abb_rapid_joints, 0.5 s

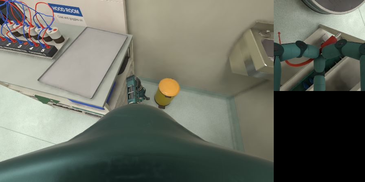R joints -5 17 75 -30 -103 -107, 403 -3 599, -35 14 -93, -16 96 21, 5, tips 0 -9 137, 12 7 134, -9 5 137. Torso joints 538. Base. Head 0 63. Camera 93 0 1413, 45 0 -89, 0 -100 0
MoveAbsJ [-4.7,16.7,74.8,-30.5,-103.2,-107.3], vmax, fine, tool0;
g_MoveTo 5.3;
Set_thumb [0.0,-9.3,136.8];
Set_index [11.7,6.8,134.0];
Set_middle [-8.7,5.0,137.1];
Set_torso [538.1];
Set_base [0.0,0.0,0.0];
Set_head [0.0,62.9];

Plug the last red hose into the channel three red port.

MoveAbsJ [-4.7,16.7,74.0,-30.4,-102.5,-106.9], vmax, fine, tool0;
g_MoveTo 0.0;
Set_thumb [0.0,-5.3,134.3];
Set_index [11.7,6.7,134.2];
Set_middle [-2.5,1.9,132.8];
Set_torso [588.8];
Set_base [0.1,0.0,0.0];
Set_head [0.1,62.9];
